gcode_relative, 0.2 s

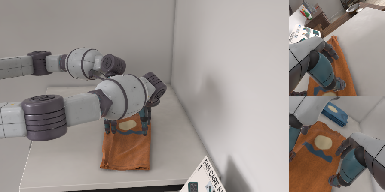R 916 100 64, 0 1 -100, 15 99 1, 72, tips 21 12 153, 30 104 154, 6 104 155. L 773 129 61, 1 -2 -100, 4 100 -2, 72, tips 21 -12 153, 30 -104 154, 5 -104 154. Base. Camera 701 -1262 775, 14 91 -39, 99 -14 3

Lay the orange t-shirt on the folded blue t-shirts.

T1 G91 G1 X0.2 Y0.6 Z-2.4 A0.0 B0.0 C0.0 S72.0
T2 G91 G1 X0.0 Y-2.3 Z-2.4 A0.0 B0.0 C0.0 S72.1
